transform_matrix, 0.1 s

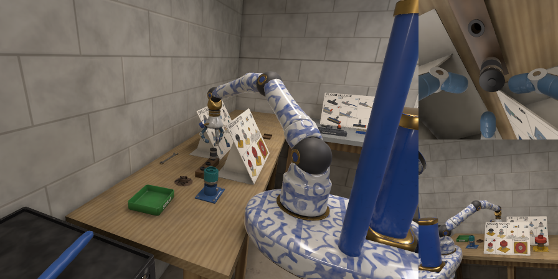R 519 -370 984, -1 -1 -100, 64 -77 0, 48, tips 0 -32 133, 28 16 133, -28 16 133. Base. Camera 78 744 1416, 37 -87 -32, -92 -40 3
matrix: 0.767 0.642 -0.012 0.519 0.642 -0.767 -0.007 -0.370 -0.013 -0.002 -1.000 0.984; gripper: 0.048; thumb: 0.000 -0.032 0.133; index: 0.028 0.016 0.133; middle: -0.028 0.016 0.133
base: 0.000 0.000 0.000

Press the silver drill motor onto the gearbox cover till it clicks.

matrix: 0.767 0.642 -0.011 0.522 0.642 -0.767 -0.006 -0.374 -0.013 -0.002 -1.000 0.972; thumb: 0.000 -0.033 0.133
